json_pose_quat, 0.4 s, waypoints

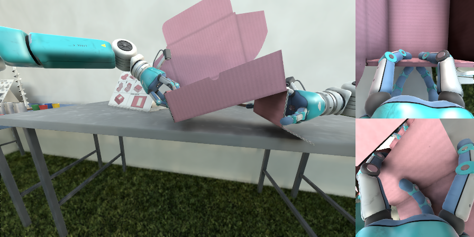R 522 -144 54, -1 98 -19, 3 -19 -98, 26, tips 0 -62 122, 87 0 114, 0 -22 93, -89 0 112. L 538 88 78, -3 -77 -64, -72 -43 54, 18, tips 0 19 120, 17 0 121, 0 -12 116, -13 0 117. Base. Head 10 14. Camera 172 17 118, 95 17 -25, 18 -98 0
{"right": {"position": [0.522, -0.144, 0.054], "rotation": [0.637, -0.771, -0.012, -0.006], "gripper": 0.026, "thumb": [0.000, -0.062, 0.122], "index": [0.087, 0.000, 0.114], "middle": [0.000, -0.022, 0.093], "ring": [-0.089, 0.000, 0.112]}, "left": {"position": [0.538, 0.088, 0.078], "rotation": [0.395, 0.830, -0.362, 0.155], "gripper": 0.018, "thumb": [0.000, 0.019, 0.120], "index": [0.017, 0.000, 0.121], "middle": [0.000, -0.012, 0.116], "ring": [-0.013, 0.000, 0.117]}, "base": [0.000, 0.000, 0.000], "head": [0.179, 0.251]}

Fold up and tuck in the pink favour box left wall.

{"right": {"position": [0.520, -0.172, 0.066], "rotation": [0.633, -0.774, -0.011, -0.004], "gripper": 0.012, "thumb": [0.000, -0.055, 0.122], "index": [0.086, 0.000, 0.114], "middle": [0.000, -0.020, 0.096]}, "left": {"position": [0.536, 0.082, 0.083], "rotation": [0.384, 0.833, -0.373, 0.143], "gripper": 0.002, "thumb": [0.000, -0.005, 0.104], "index": [-0.016, 0.000, 0.093], "middle": [0.000, 0.018, 0.095], "ring": [0.018, 0.000, 0.094]}}
